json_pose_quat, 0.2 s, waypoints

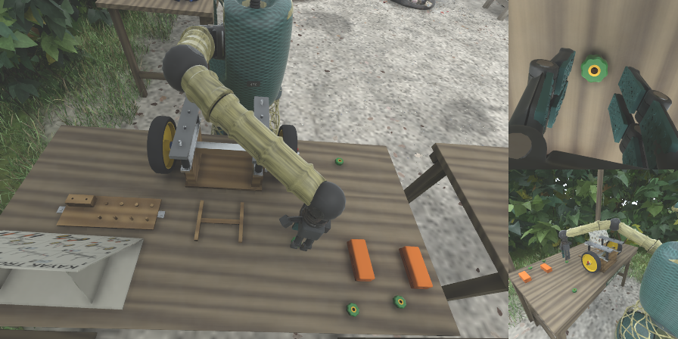R 910 85 70, 1 -1 -100, -96 28 -1, 47. Base. Camera 1142 -130 768, -57 11 -82, 9 99 8
{"arm": {"position": [0.910, 0.085, 0.070], "rotation": [0.001, 0.600, -0.800, 0.005], "gripper": 0.047}, "base": [0.000, 0.000, 0.000]}

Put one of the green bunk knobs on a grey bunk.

{"arm": {"position": [0.910, 0.085, 0.066]}}
